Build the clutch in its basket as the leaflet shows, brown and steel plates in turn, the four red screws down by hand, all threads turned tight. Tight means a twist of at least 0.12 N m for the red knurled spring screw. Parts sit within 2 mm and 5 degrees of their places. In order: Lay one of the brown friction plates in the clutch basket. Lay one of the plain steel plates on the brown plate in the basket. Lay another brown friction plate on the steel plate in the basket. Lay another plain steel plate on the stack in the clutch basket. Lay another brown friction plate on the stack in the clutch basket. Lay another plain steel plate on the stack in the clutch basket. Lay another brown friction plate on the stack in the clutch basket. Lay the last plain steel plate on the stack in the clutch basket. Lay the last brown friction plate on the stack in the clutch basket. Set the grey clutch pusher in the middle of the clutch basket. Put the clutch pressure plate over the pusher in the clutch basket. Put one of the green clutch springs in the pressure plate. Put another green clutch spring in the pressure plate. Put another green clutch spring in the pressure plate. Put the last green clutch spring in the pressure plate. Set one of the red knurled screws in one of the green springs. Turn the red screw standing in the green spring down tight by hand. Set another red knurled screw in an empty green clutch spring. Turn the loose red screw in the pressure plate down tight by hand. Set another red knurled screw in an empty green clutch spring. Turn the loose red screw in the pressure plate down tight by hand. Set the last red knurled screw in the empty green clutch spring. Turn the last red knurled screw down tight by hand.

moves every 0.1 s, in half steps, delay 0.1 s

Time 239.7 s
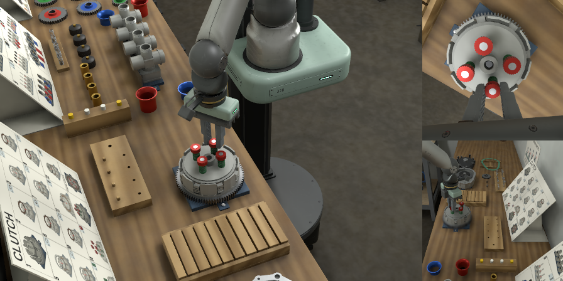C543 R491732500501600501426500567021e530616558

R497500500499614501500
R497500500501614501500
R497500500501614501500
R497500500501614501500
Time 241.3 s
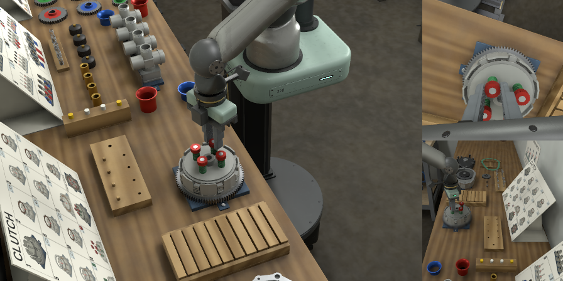C543 R491732499500600500565499424021e560632540

hold
R500502500501500501510
hold
hold
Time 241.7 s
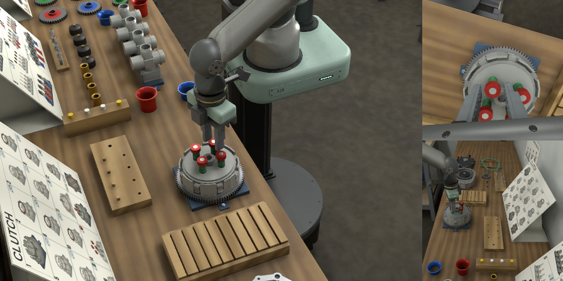C543 R491732499500600500565500424031e561632540

R499488501500480500500
R500470500500446500500
R500444500500426500500
R499418496500422500509
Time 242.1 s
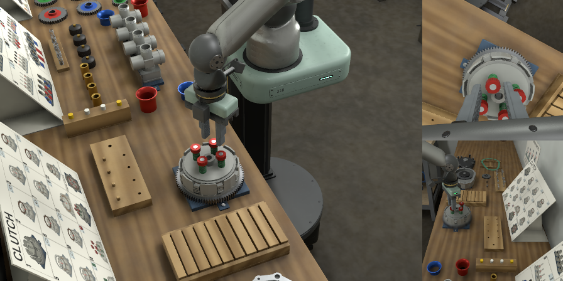C543 R491725499499600500587500451031e557626546

R495410488501422499500
R490414477501422499500
R488440471500422500500
R486472472500422500500
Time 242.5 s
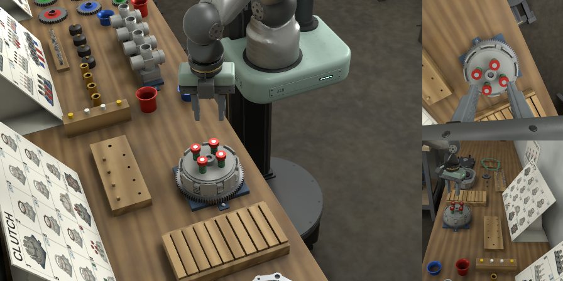C543 R489707495500600500600500510040e549619555

R490492480500442500500
R496498490500476500500
hold
hold
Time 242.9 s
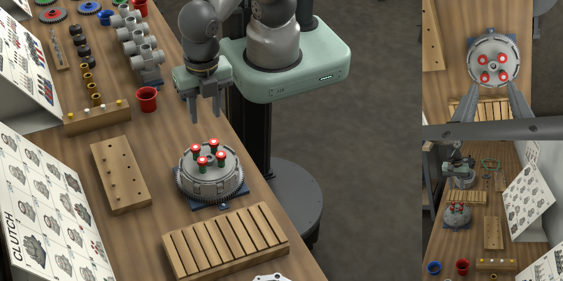C543 R488706492499600500594500535040e546618555

hold
hold
hold
hold
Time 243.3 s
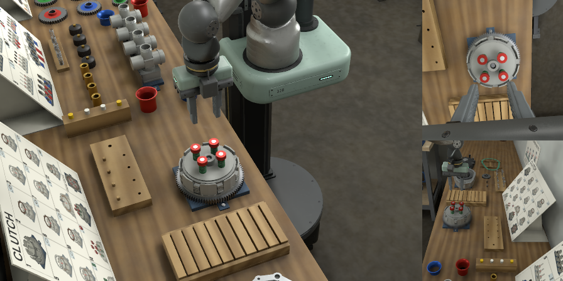C543 R488706492500600500594500535040e546619555

hold
hold
hold
hold
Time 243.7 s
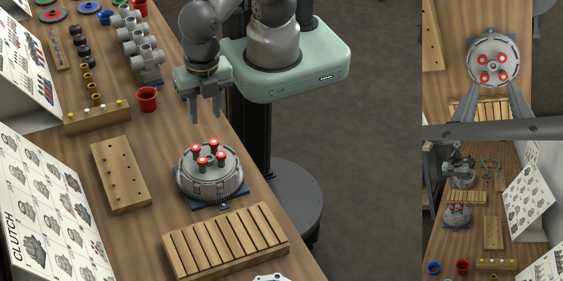C543 R488706492500600500594500535040e546619555

done
